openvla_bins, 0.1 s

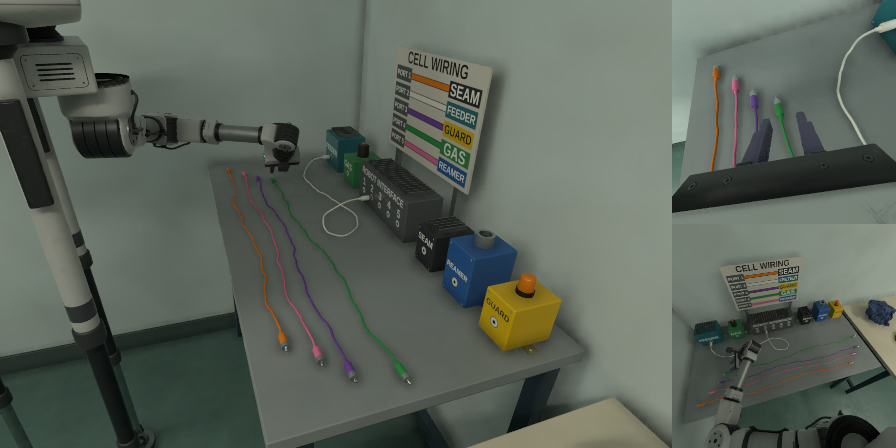R -195 -187 1415, -24 29 93, 95 -12 28, 35. Base. Camera 583, 3 -88 -48

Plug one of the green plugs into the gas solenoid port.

127 129 127 128 126 127 80 128 128 128
